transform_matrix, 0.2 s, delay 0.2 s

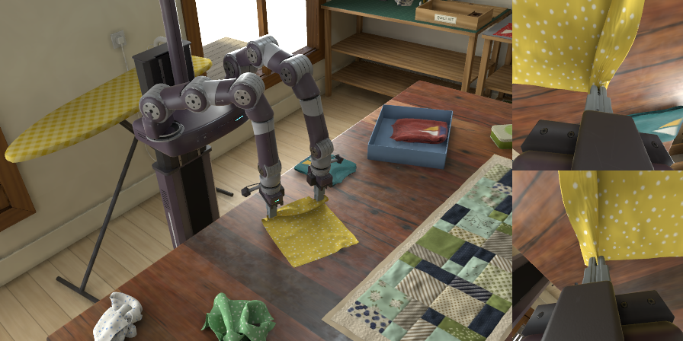R 365 -17 67, -12 8 -99, 92 -37 -14, 3. L 442 156 71, -10 4 -99, -92 37 11, 3. Base. Camera 1366 -1011 1214, -60 57 -56, 72 69 -9
right matrix: 0.378 0.918 -0.122 0.365 0.925 -0.371 0.080 -0.017 0.028 -0.143 -0.989 0.067; gripper: 0.003
left matrix: -0.372 -0.923 -0.099 0.442 -0.928 0.370 0.037 0.156 0.002 0.105 -0.994 0.071; gripper: 0.003
base: 0.000 0.000 0.000

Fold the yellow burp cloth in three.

right matrix: 0.375 0.901 -0.217 0.402 0.927 -0.363 0.093 -0.039 0.005 -0.236 -0.972 0.050; gripper: 0.006
left matrix: -0.376 -0.914 -0.154 0.475 -0.926 0.372 0.059 0.142 0.003 0.165 -0.986 0.051; gripper: 0.005
